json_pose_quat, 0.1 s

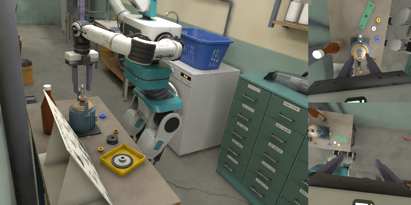R 340 -278 1206, 0 0 -100, 0 -100 0, 128. L 434 154 971, 0 0 -100, -98 -20 0, 48. Base. Camera 699 1192 1432, -47 -77 -43, -87 48 11
{"right": {"position": [0.340, -0.278, 1.206], "rotation": [0.000, -1.000, 0.001, 0.000], "gripper": 0.128}, "left": {"position": [0.434, 0.154, 0.971], "rotation": [0.000, 0.776, -0.631, 0.001], "gripper": 0.048}, "base": [0.000, 0.000, 0.000]}

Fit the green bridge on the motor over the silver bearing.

{"left": {"position": [0.439, 0.140, 1.003], "rotation": [0.000, 0.767, -0.641, 0.001], "gripper": 0.058}}
